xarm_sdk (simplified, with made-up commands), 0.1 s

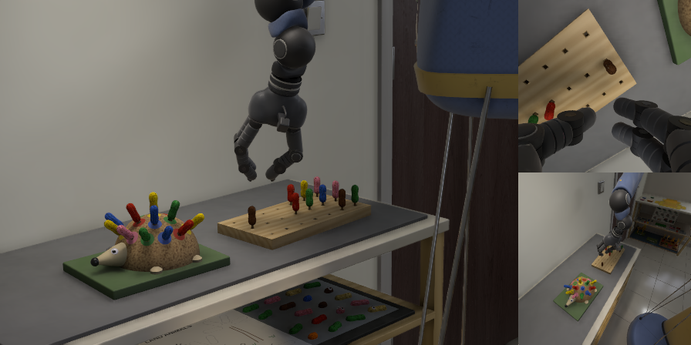R 531 -433 942, 32 -19 -93, 90 37 23, 18, tips 0 -21 177, 15 19 178, -15 20 178. Base. Camera 55 1146 1357, 28 -93 -25, -96 -28 -3
arm.set_servo_cartesian([530.7, -433.4, 941.9, 165.8, 17.0, 108.0])
arm.set_gripper_position(100)
arm.move_thumb(0.0, -21.0, 176.5)
arm.move_index(15.2, 19.1, 177.8)
arm.move_middle(-15.2, 19.5, 177.8)
base.move(0.0, 0.0, 0.0)

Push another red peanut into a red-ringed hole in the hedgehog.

arm.set_servo_cartesian([503.3, -473.8, 926.5, 165.7, 17.0, 102.5])
arm.set_gripper_position(102)
arm.move_thumb(0.0, -21.1, 176.5)
arm.move_index(15.2, 18.9, 177.8)
